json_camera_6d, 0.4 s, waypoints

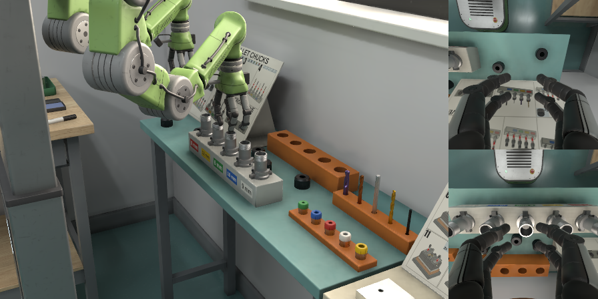R 20 -72 1452, 2 92 40, -47 -35 81, 42, tips 18 -29 146, 18 29 146, -18 29 147, -18 -29 147. L -138 -242 1766, 2 92 39, -45 -34 83, 42, tips 18 29 146, 18 -29 147, -18 -29 146, -18 29 146. Base. Camera 655, -1 -92 -39
{"right": {"position": [0.020, -0.072, 1.452], "rotation": [-0.884, 0.201, -0.422, -0.467, -0.346, 0.814], "gripper": 0.042, "thumb": [0.018, -0.029, 0.146], "index": [0.018, 0.029, 0.146], "middle": [-0.018, 0.029, 0.147], "ring": [-0.018, -0.029, 0.147]}, "left": {"position": [-0.138, -0.242, 1.766], "rotation": [-0.893, 0.193, -0.407, -0.450, -0.341, 0.825], "gripper": 0.042, "thumb": [0.018, 0.029, 0.146], "index": [0.018, -0.029, 0.147], "middle": [-0.018, -0.029, 0.146], "ring": [-0.018, 0.029, 0.146]}, "base": [0.000, 0.000, 0.000]}

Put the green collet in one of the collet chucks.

{"right": {"position": [0.075, -0.058, 1.373], "rotation": [-0.705, 0.287, -0.648, -0.709, -0.265, 0.654], "gripper": 0.031, "thumb": [0.018, -0.023, 0.146], "index": [0.018, 0.021, 0.145], "middle": [-0.018, 0.022, 0.146], "ring": [-0.018, -0.022, 0.146]}, "left": {"position": [-0.137, -0.242, 1.765], "rotation": [-0.893, 0.193, -0.407, -0.450, -0.342, 0.825], "gripper": 0.042, "thumb": [0.019, 0.030, 0.147], "index": [0.018, -0.029, 0.147], "middle": [-0.018, -0.028, 0.146], "ring": [-0.018, 0.029, 0.146]}, "base": [0.000, 0.000, 0.000]}
